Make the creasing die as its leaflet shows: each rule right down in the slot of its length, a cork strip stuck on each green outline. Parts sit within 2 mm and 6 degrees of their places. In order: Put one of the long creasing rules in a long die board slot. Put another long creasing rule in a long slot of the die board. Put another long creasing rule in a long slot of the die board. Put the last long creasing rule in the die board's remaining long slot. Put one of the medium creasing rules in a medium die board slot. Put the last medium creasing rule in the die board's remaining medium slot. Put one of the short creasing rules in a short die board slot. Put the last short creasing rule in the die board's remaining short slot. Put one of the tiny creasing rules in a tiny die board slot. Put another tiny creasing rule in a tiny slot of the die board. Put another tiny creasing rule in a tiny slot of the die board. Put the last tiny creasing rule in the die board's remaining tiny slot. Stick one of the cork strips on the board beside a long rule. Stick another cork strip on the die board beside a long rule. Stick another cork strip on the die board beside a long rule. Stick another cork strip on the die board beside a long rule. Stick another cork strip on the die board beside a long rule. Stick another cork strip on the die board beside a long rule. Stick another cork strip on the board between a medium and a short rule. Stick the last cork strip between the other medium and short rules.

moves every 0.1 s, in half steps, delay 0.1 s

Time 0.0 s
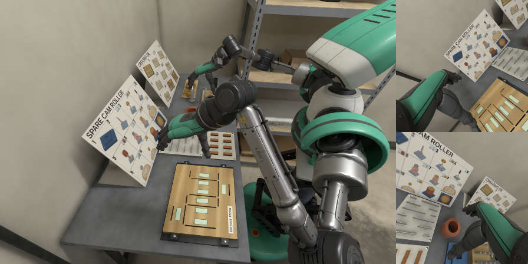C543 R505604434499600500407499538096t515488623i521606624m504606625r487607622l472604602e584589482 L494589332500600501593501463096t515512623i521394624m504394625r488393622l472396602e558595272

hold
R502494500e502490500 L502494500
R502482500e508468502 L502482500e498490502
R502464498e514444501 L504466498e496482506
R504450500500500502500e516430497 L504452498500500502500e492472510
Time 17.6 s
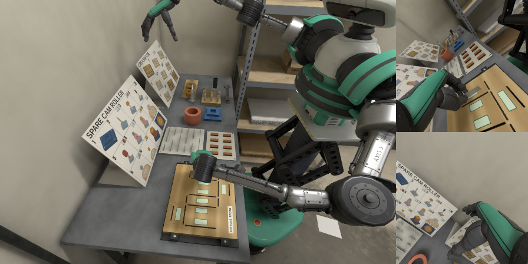C543 R463556447503600499400503501096t515488623i521606624m504606625r487607622l472604602e556538484 L508645352495599509494509401000t516460624i524447625m506447625r490458556l478459551e584589296

L501522496498502499500
L501512498
L502506501
hold
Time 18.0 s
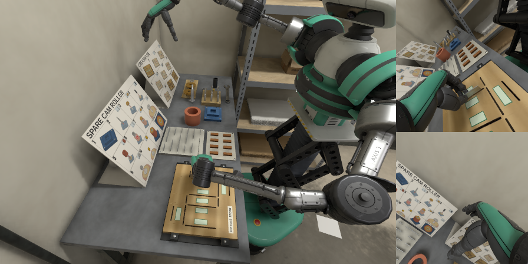C543 R463556447503600499400503501096t515488623i521606624m504606625r487607622l472604602e556539484 L508649351495599509492508401000t516460624i524447625m506447625r490458556l478459551e583590297

L500500500
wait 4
L502500501502502501500
L504502501504502501500
L504504500504502501500
L504506500504504501500
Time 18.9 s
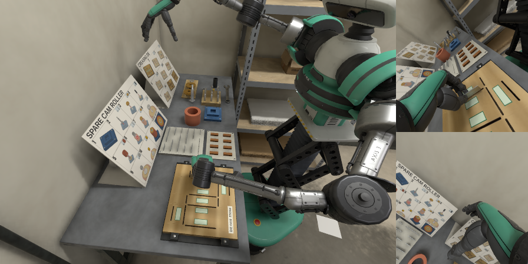C543 R463556447503600499400503501096t515488623i521606624m504606625r487607622l472604602e556539484 L509650352495599510492510401000t516460624i524447625m506447625r490458556l478459551e583590297

hold
L501504503
L501504503i498507497r500499500
L501506503
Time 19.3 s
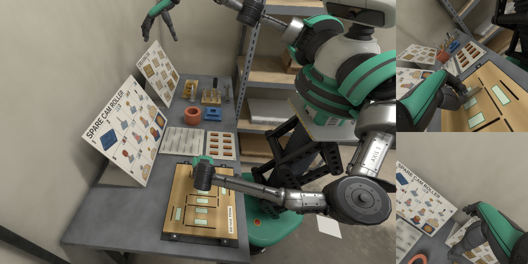C543 R463556447503600499400503501096t515488623i521606624m504606625r487607622l472604602e556539484 L509651352494599512490511401000t516460624i524447625m506447625r490458556l478459551e583591297

L502506501
L503506499499500497500
L503506499
L500504500500500496500
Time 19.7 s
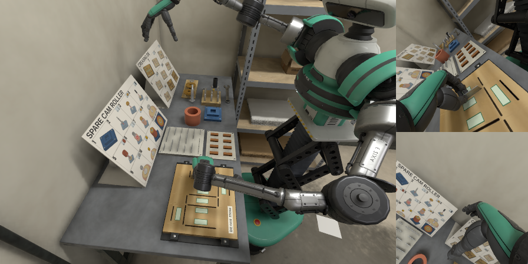C543 R463556447503600499400503501096t515488623i521606624m504606625r487607622l472604602e556539484 L509652352495599512490511401000t516460624i523447625m506447625r490457556l478459551e583591298

hold
hold
hold
L498500499501500498500
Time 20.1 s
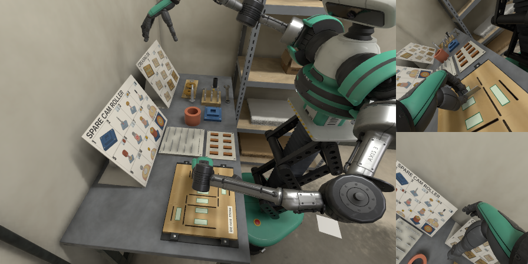C543 R463556447503600499400503501096t515488623i521606624m504606625r487607622l472604602e556539484 L509653352497599511490511401000t515460624i523447625m506447625r490457556l478459551e582592298

L498504499500500496500
hold
L499502502
hold
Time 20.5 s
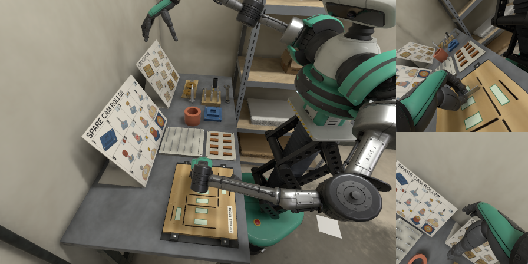C543 R463556447503600499400503501096t515488623i521606624m504606625r487607622l472604602e556539484 L509653352499599511490511401000t515460624i523447625m506447625r490457556l478459551e581592299

hold
hold
Lt501493497i499504498m500503498
Lt500501500i500501500m500501500
Li500499500m500499500
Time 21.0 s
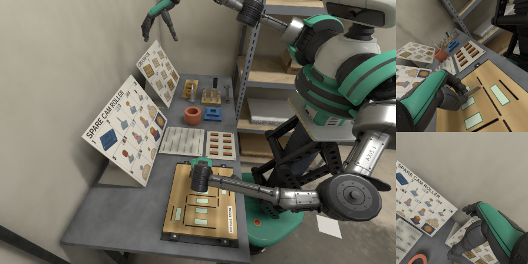C543 R463556447503600499400503501096t515488623i521606624m504606625r487607622l472604602e556539484 L509654352499599511490511401000t515460624i523447625m506447625r490457556l478459551e581592299

Lt500501500i500498500m500498500
Lt500501500i500497500m500497500
L500496500t500502500i500497500m500497500
L500488500t500503500i500495500m500495500r500501502l500501501
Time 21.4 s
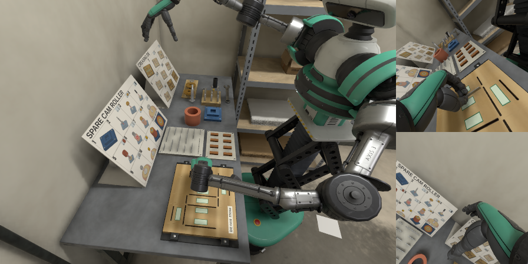C543 R463556447503600499400503501096t515488623i521606624m504606625r487607622l472604602e556539484 L509654352499599511490511401002t515462624i523445625m506445625r490457556l478459551e581592299

L499476504500498500500t500503500r500503504l500501503
L495462518500492500500r500502506l500500505
L489456534498484499500t500502500r500501503l500500504
L486466548500474500500r500500502
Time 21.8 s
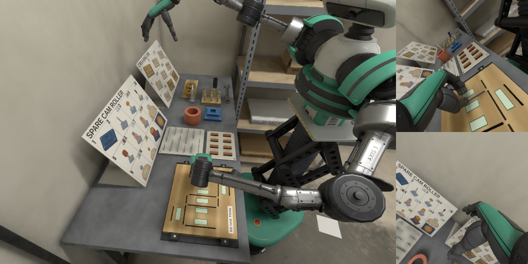C543 R463556447503600499400503501096t515488623i521606624m504606625r487607622l472604602e556539484 L508648354498599511494511401010t515466624i523440625m506440625r490460561l478459555e582591298

L485482554500466500500r500500502l500500502
L485494554500460500500
L485498554500458500500r500500502
L486500553502458501500r500500502l501500501e500498500
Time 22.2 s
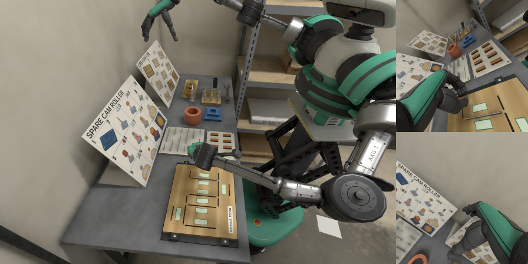C543 R463556447503600499400503501096t515488623i521606624m504606625r487607622l472604602e556539484 L505645363497599510514510402011t515467624i523440625m506440625r490460563l478459557e582590298

L484500552501458503500r500500502l501502502
L484498552499460502500l500501501
L485500554500460500500r500500501l500501501
L483498554500458500500
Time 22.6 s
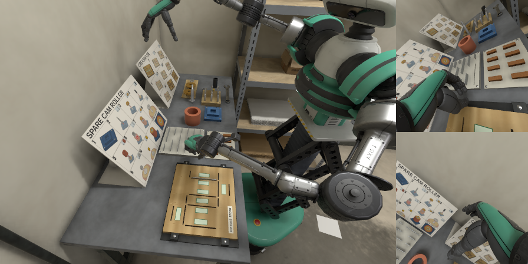C543 R463556447503600499400503501096t515488623i521606624m504606625r487607622l472604602e556538484 L502645374494599509541510410011t515467624i523440625m506440625r490460566l478461559e581591299

L486500553500458500500
L486500553500460500500
L486500553500460500500
L483498554499458502500
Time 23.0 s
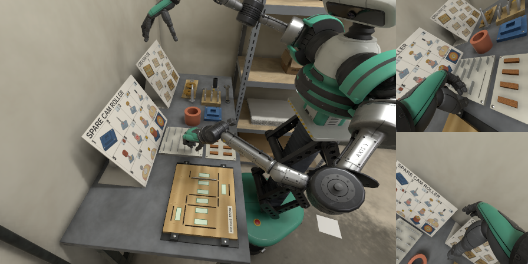C543 R463556447503600500400503501096t515488623i521606624m504606625r487607622l472604602e556538484 L498645385493600506568510427011t515467624i523440625m506440625r490460566l478461559e578593304

L483498554499458502500
L483498554499458502500
L484500552500458500500
L484500552500458500500
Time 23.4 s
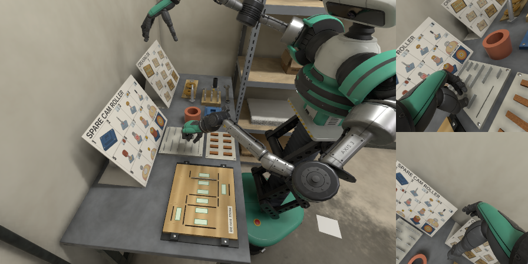C543 R463556447503600500400503501096t515488623i521606624m504606625r487607622l472604602e556538484 L495645396491599504586510449011t515467624i523440625m506440625r490460566l478461559e574599313

L484500552500458500500
L482500551497458501500e475516574
L483504554497460501500e476510579
L483514554498466499500
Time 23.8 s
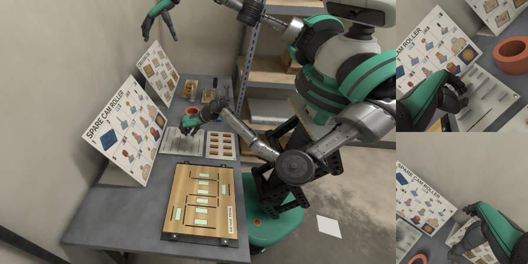C543 R463556447503600500400503501096t515488623i521606624m504606625r487607622l472604602e556538484 L492645405490600502596510473011t515467624i523440625m506440625r490460566l478461559e570604327

L485526550500472500500
L490534532500482500500
L496536516
L499530504
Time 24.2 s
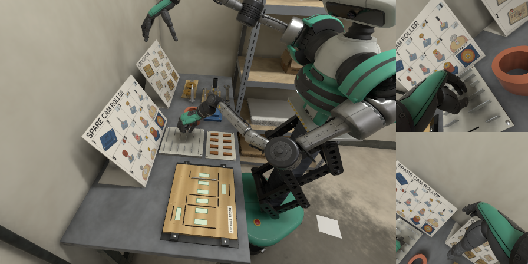C543 R463556447503600499400503501096t515488623i521606624m504606625r487607622l472604602e556538484 L489650415491600500599509493011t515467624i523440625m506440625r490460566l478461559e567605341

L500522500
hold
L502504501
hold
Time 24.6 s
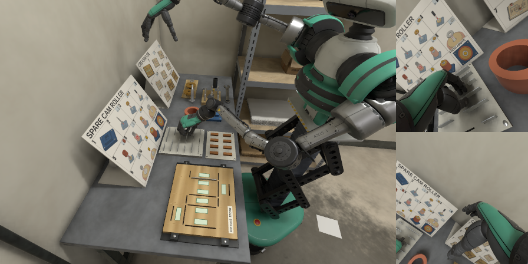C543 R463556447503600499400503501096t515488623i521606624m504606625r487607622l472604602e556538484 L489654415491600500599509493011t515467624i523440625m506440625r490460566l478461559e568607343

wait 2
L500502500t500499500i500502500m500502500
L502506501497500501500t500497500i500504500m500504500
L502506501i500504500m500504500
Lt500497500i500505500m500505500
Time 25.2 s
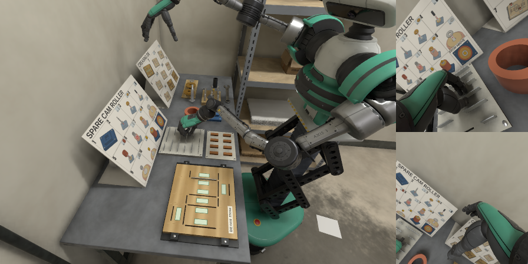C543 R463556447503600499400503501096t515488623i521606624m504606625r487607622l472604602e556538484 L489655415490600499599510492008t515465624i523442625m506442625r490460566l478461559e568607343

L500500500t500497500i500505500m500505500
Lt500497500i500505500m500505500
Lt500497500
Lt500495499i499502499m500502499r500500499
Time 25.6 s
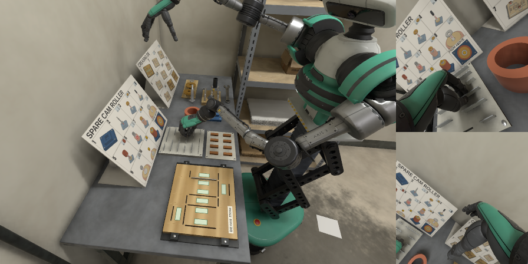C543 R463556447503600499400503501096t515488623i521606624m504606625r487607622l472604602e556538484 L489655415490599498599510492001t515463624i524447626m506447625r490460566l478461559e568607343

Lt501489496i499504498m499504497r500500497l501500498
Lt502484493i498507496m499507495
Lm499507496r500500497l501499497
Lt501485494i498508497m499508496r500500497
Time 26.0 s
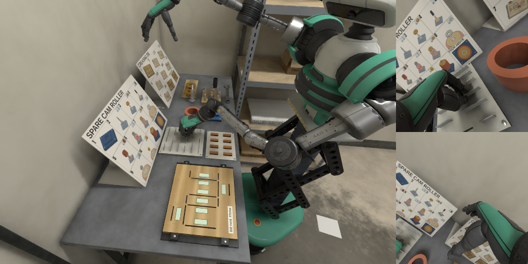C543 R463556447503600499400503501096t515488623i521606624m504606625r487607622l472604602e556538484 L489655415490599498599510492000t515461624i523448625m506448625r490460564l479461558e568607343

L502496501r500500497l501500498
L502492501r500500497l500500498
L500488500
L500484500t502485495r500499497l500500498
